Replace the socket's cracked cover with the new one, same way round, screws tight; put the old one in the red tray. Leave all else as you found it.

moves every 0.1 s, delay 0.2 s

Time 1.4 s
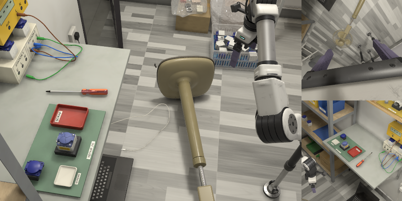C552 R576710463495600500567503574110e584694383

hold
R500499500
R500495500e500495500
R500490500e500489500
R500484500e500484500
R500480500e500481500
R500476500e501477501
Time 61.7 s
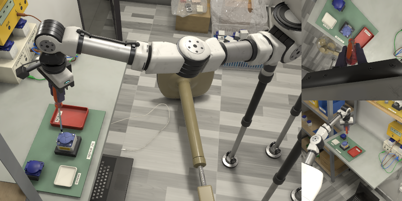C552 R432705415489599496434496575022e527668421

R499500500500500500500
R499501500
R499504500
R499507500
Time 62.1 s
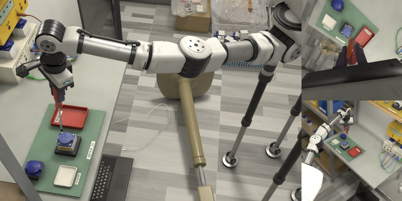C552 R432705414488599497435495576022e527669421

R499508500
R499510499500496500500
R498511499503478500500
R498510499506457500500
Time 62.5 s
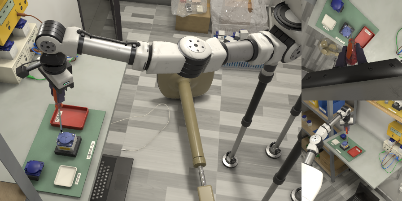C552 R432706415488599496435495576022e527669421

R497510500507445500500
R497510500508442500500
R498509500508442501500
R498510499508442501500e499502498
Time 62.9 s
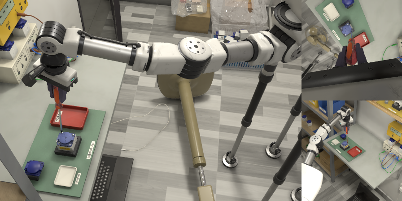C552 R432706415488599496404490525022e526670421

R497509499508443501500e499501500
R497510499508443500500e500503502
R498509500508442501500e499504498
R498509500508442501500e500504497
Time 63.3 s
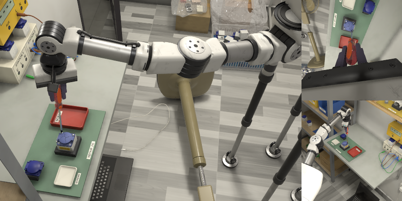C552 R432706414488599496416488447022e526670422

R498509500509442501500e500503497
R497509499509442501500
R498509500509442501500
R498508500509441501500
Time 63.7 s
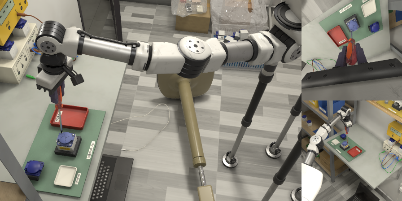C552 R431706414488599496481494402022e526670421

R498508500509441501500
R497508500509441501500
R498508500509442501500e501502498
R498509500509442502500e501501495
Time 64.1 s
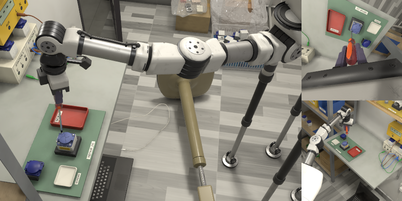C552 R431706414488599496550503413022e526670421

R498508500509442502500e502503494
R497508500509441502500e499504497
R497508500509441501500e500504499
R497508501508445502500e499504497
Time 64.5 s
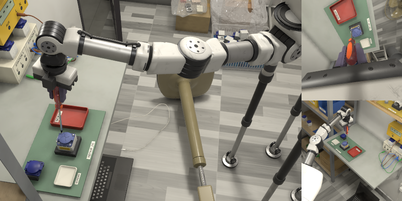C552 R432706414488599496597511477022e526670421

R497508500506465501500e502504497
R497508500503485501500
hold
hold
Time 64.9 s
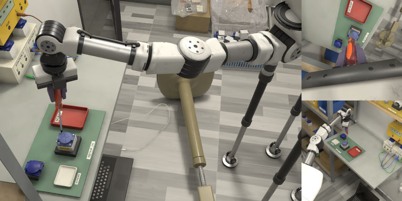C552 R432706414488599496587513547022e526670421

R498503500
R498497500501500501500
R500487498500500502500
R501477495500498503500
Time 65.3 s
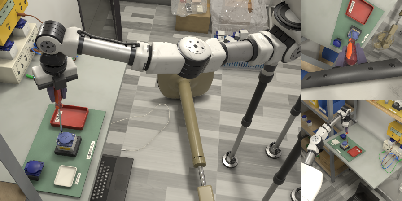C552 R432706414488599496587513548022e526670421

R503479484500495504500
R502489473500491504500
R501500463500489504500
R501506460500488505500
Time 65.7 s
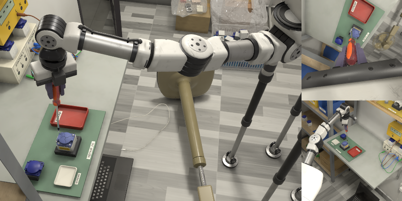C552 R432699410484599495584516552022e529667418

R500514461500489505500
R499521462500490504500
R498526464500491503500e506511488
R499526466499492504500e505510486
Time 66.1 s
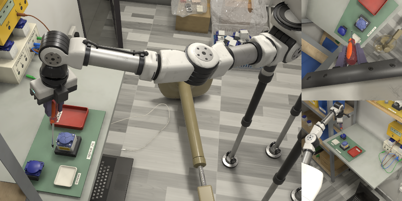C552 R432703394479597492573521565022e531670412

R500524472499493503500e506511488
R500522481500495502500
R501516490
R504513494500499499500
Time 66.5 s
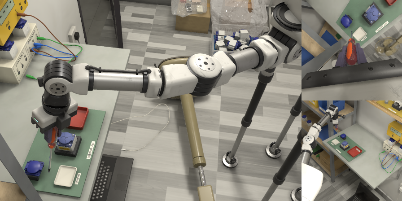C552 R432713381476596489565524572022e533675407

R507506496501500497500
R509501496501500496500
R510499496501500496500
R511500495501500497500
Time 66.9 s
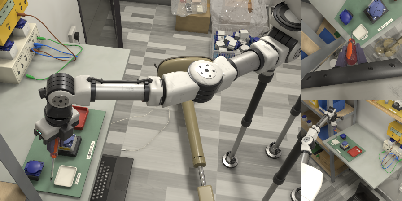C552 R433718379477597489564523573022e534676406

R511501495501500497500
R511502495501500496500
R510501496502500496500
R509500496501500497500
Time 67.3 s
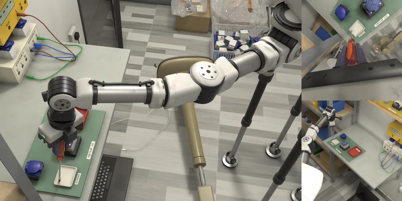C552 R438718377482598491565518574022e535676404

R508500496501500498500
R507499496501500498500
R506499497501500498500
R506498498
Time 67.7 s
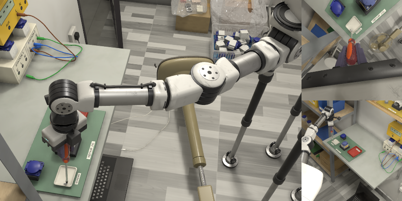C552 R441718375486599492566515574022e536676404

R506495498500500499500
R505492498
R502491500
R501492500
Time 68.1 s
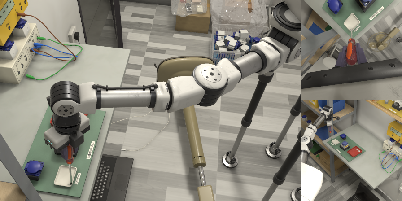C552 R444717374488599493566513574022e537675402

hold
R500498500
hold
hold
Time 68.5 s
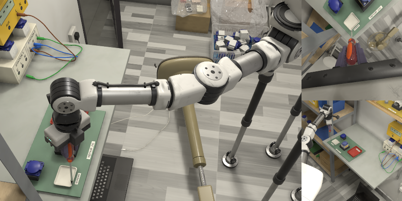C552 R445714374488599493566513574022e537674403

R500497502499508499500
R500493504498517499500
R499489506497529499500
R499486507495538498500
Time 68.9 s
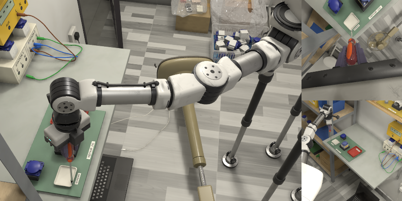C552 R445714374489599493569513572022e536674403

R499484509495544498500
R499483510494545498500e499489505
R499483510494545498500e501488505
R499484511494545498500
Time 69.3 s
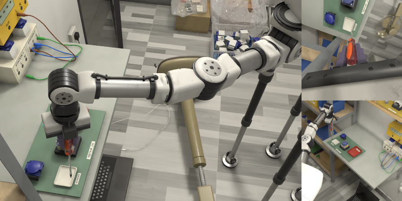C552 R444708377489599494595513529022e536672405

R498488513495545498500
R497492515496545497500
R496495519496545497500
R495498522496545497500
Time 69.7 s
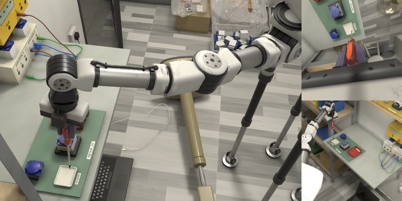C552 R444702382488599494593509466022e535668407

R495500523496546497500
R495500523496546497500
R495500523496545498500e494497509
R495499523497545498500e496496511
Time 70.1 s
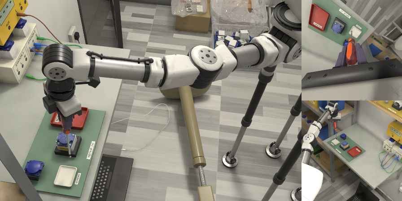C552 R442701390490599497554502416022e532668411

R496499523497546498500
R496499523497546498500
R496500523497545498500
R496500523497545499500
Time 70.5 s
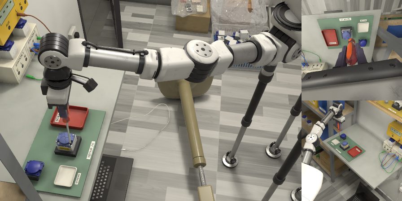C552 R440701400493600498492497400022e530667415

R496503521497545499500
R497506517498543499500
R497507512499534499500
R498507507499524499500
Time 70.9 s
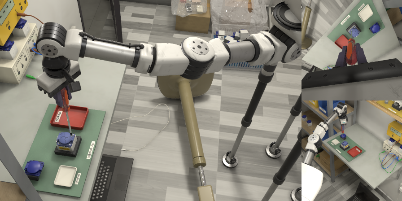C552 R438701409495600498433495426022e528668419

R499504503499513499500
R500501501
hold
hold
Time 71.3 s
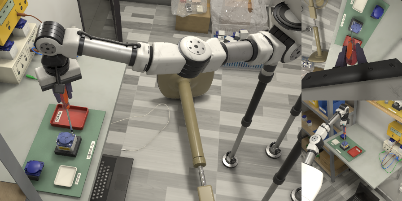C552 R437704413496600499410496456022e526669421

R501501498e503497497
R501501497
R501502497
R500503499
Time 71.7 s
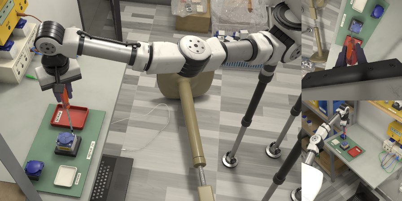C552 R437704412496600499410496456022e527668421

R499507500
R499512500
R498517501
R498515500501496501500
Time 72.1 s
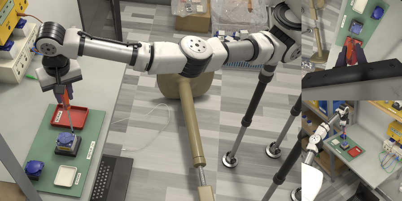C552 R438704411497600498411496455022e527669420

R499510500502478501500
R498510499503457500500
R497510499504446500500
R497510500504443500500e499503498
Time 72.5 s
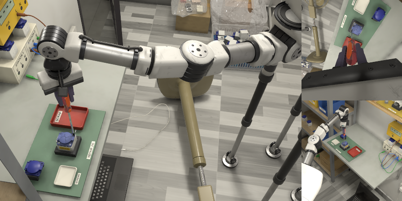C552 R438707412496600498416495446022e528670417

R497510500504443500500e501502498
R497510500504443500500e499503498
R497510500504443500500e501504496
R497510500504443500500e502505496
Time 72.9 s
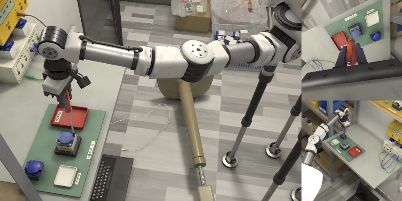C552 R438707411496600498478498402022e528670418

R497510499504443500500e502505496
R497510500504442501500e500505494
R497510500504442501500e503505493
R497510500504443501500e501505494
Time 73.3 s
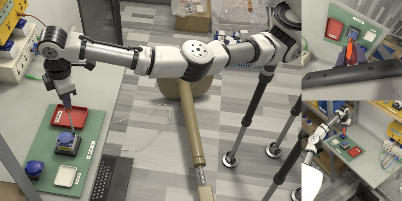C552 R438707411496600498563501422022e528670418

R496510499504443501500e501504496
R496510500504443501500e501504495
R496509500503443501500
R496509500503443501500
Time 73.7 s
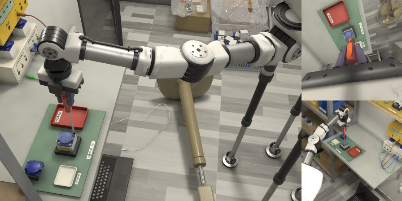C552 R438707411496600498598503482022e528670418

R496509499503442501500
R496509499503446501500
R496509499502465501500
R496509499500485502500
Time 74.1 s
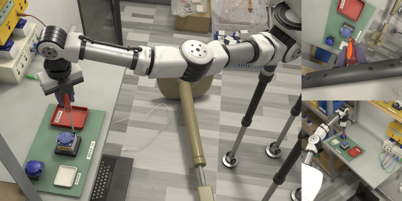C552 R438707412497600499581503558022e527671418

hold
hold
R496505498
R496501498
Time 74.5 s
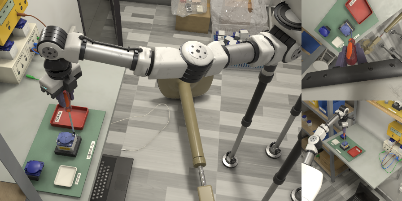C552 R438707412497600499560503580022e528671418

R496498499
R497496499499504502500
R497495499498522502500e502495499
R497497499498542502500e502495499
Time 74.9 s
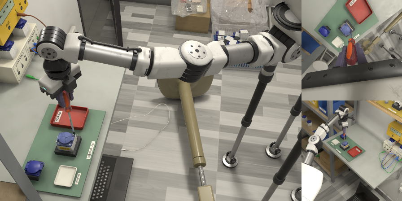C552 R438707411497600499559502580022e527671419

R498499499497554502500
R498500500497556501500
R498500500497556501500
R498500500497556501500
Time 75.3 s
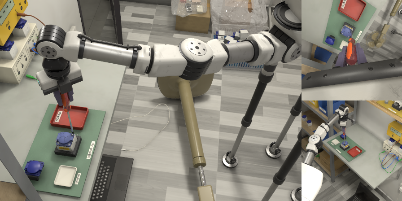C552 R438706411496600499591504542022e528669419

R499500500498556501500
R499500500498556501500e501498500
R499500501497557501500
R500499500497557501500
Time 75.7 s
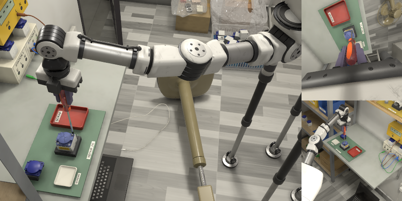C552 R437706411496600499589503455022e527670419

R500499500497556500500
R500500500497556500500
R500500501496556500500e501498500
R500500501497556500500
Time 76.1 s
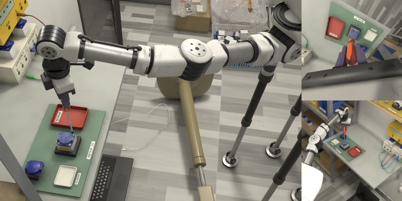C552 R437706411496600500529501404022e527670420

R501499500497556500500
R501501501497556500500
R501500500497556501500
R500500500497553500500e502498500
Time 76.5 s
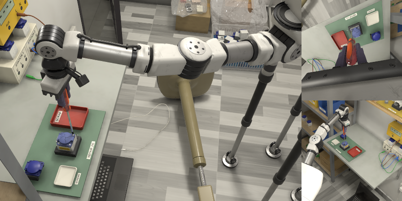C552 R437706412496600499452498412022e527670419

R500499500498534500500
R500499500499514500500
hold
hold
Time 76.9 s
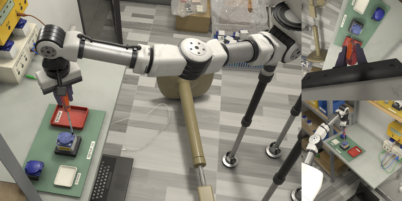C552 R437706412496600499411496455022e527669419

R500501501
R500502502
R500504501
R500506500
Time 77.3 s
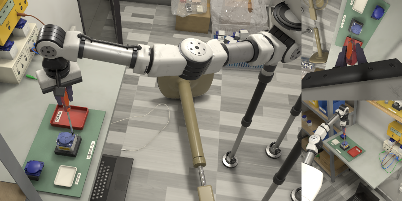C552 R437706412496600499410496456022e527669419

R500508500
R499510499501496500500
R498510499502478500500
R498510499503458499500
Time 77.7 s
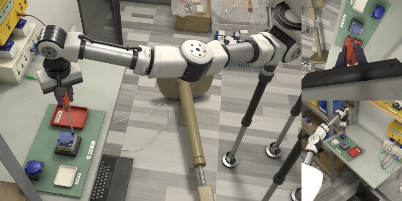C552 R438707412496600499410496456022e528670418

R498510499503446499500
R498511498503443499500e500503499
R498511498504443499500e500502499
R498511498504443499500e499503499
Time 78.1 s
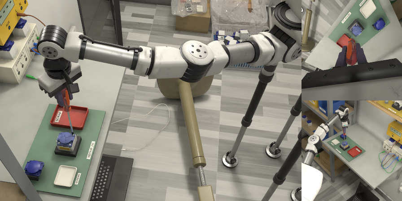C552 R437707412495600499450496413022e528670418

R498512498504443499500e500505497
R498510499503443499500e500504498
R499510499503444499500e501504497
R498510499504443499500
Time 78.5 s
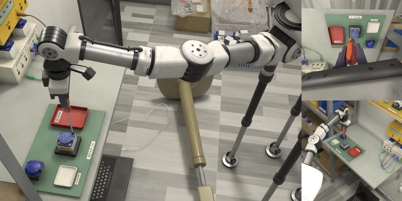C552 R437707411495600499528500404022e528670418

R499510499504442499500
R498510500504442499500
R499510500504443500500
R499510500504443500500e500503495
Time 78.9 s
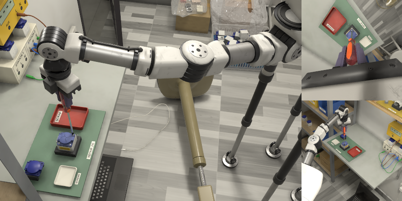C552 R438707411495600498588503452022e528671418

R498510500504442500500e501502497
R498510500504442499500e500502500
R497510500503442500500
R498510500503446500500
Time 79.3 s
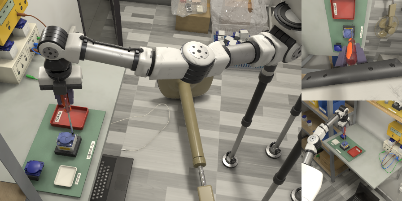C552 R438707411495600498598505520022e528670417

R497510499502465500500
R497510499501485500500
hold
hold
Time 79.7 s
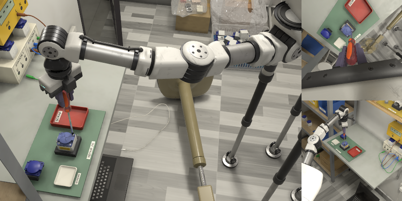C552 R438707411496600498562504578022e528670418

R498506499
R498502499
R498498499
R498496500500503500500
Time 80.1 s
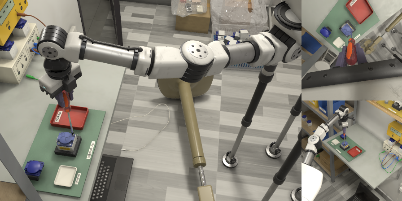C552 R438707412496600498561504579022e528670418

R499496500499522501500
R499498500498543501500
R499500499497554501500
R499500500497557500500e500497502
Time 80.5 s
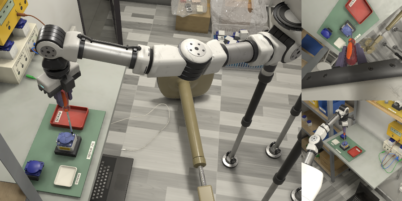C552 R437706411496600498576504565022e527670419

R500500500497557500500
R500499500497557500500
R499500500497557500500
R499500500497557500500
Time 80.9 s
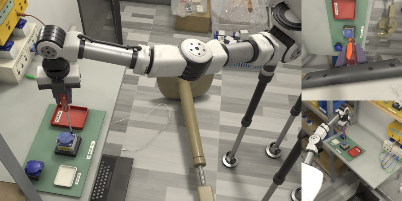C552 R437706411495600499600505500022e527669419

R499500501497557500500
R500499501497557500500e501497502
R500500501496557500500
R500500500497557500500
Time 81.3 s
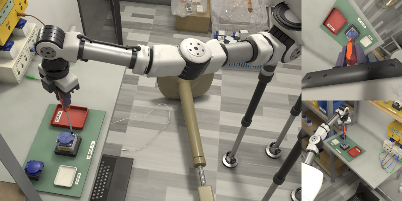C552 R437706412496600499561502421022e527670420

R500500501497557500500
R500500501497557500500
R501500501497557501500
R501500501497557500500e503498498
